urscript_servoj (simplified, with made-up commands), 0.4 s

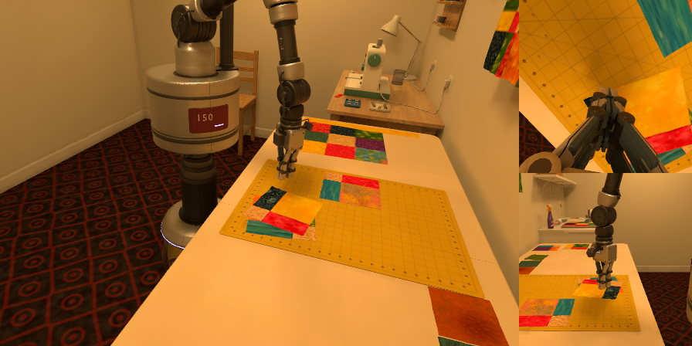R joints -19 56 107 0 17 109, 450 145 808, 0 0 -100, 100 0 0, 0. Torso joints 118. Camera 1199 -369 1305, -76 43 -48, 46 88 5
servoj([-0.3342, 0.9842, 1.8644, -0.0057, 0.2928, 1.9106])
rq_move(255)
set_torso([0.118])

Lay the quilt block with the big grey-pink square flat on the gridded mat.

servoj([-0.3331, 0.9816, 1.7912, 0.2604, 0.3508, 1.6614])
rq_move(191)
